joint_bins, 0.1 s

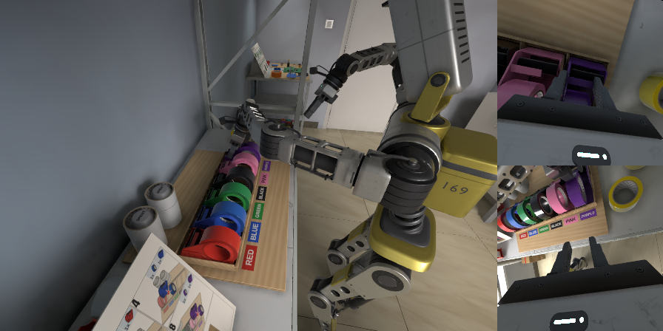R joints 143 57 -121 131 108 -52 48, 380 -120 256, 38 43 -82, 42 -87 -26, 34. L joints 88 0 -96 46 72 -77 74, 632 43 77, 34 15 -93, 42 -91 0, 49. Torso joints 447. Base. Camera 115 680 605, 45 -67 -59, -83 -56 1

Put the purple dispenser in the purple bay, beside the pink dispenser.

128 128 128 128 128 128 128 78 128 128 129 127 129 128 127 70 128 128 128 128
